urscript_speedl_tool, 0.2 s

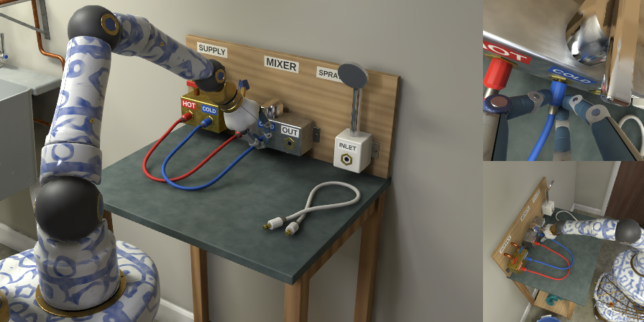R 49 697 1471, 49 80 34, 69 -13 -71, 7, tips 0 -24 143, 3 3 148, -6 2 149. Base. Camera 763, 0 46 89, 100 1 0

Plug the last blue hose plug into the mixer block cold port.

speedl(in_tool([0.014, 0.002, 0.014, 0.00, 0.00, 0.00]), a=5)
rq_move(166)
set_thumb([0.000, 0.000, 0.000])
set_index([0.000, 0.000, 0.000])
set_middle([0.000, 0.000, 0.000])
set_base([0.000, 0.000, 0.00])
